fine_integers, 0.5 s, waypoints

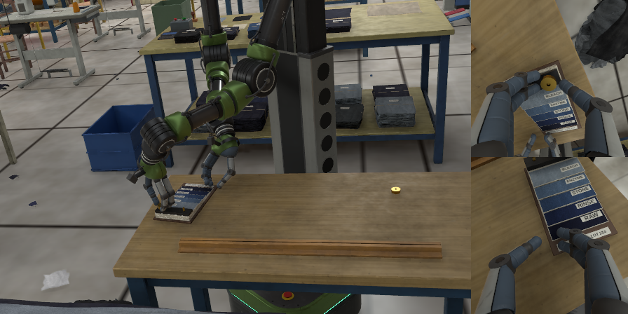R 418 150 889, 63 17 -76, 27 -96 0, 24, tips 0 -21 145, 12 20 147, -12 20 146. L 615 154 908, 0 5 -100, 6 -100 -5, 29, tips 0 24 145, 12 -23 147, -12 -22 146. Base. Camera 1218 1368 1670, -53 -73 -44, -77 63 -12
41798,14950,88859,-28378,-3950,-10489,2421,0,-2112,14541,1151,1998,14696,-1151,2039,14630,61457,15350,90849,-30942,-981,48,2939,0,2380,14517,1152,-2296,14654,-1151,-2243,14634,0,0,0

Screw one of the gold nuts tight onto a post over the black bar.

41671,14802,88377,-28404,-3923,-10358,2667,0,-2136,14548,1152,1989,14701,-1151,2408,14878,61579,15302,90867,-26123,-16951,132,2898,0,2386,14513,1152,-2352,14649,-1152,-2208,14631,15,-15,-1
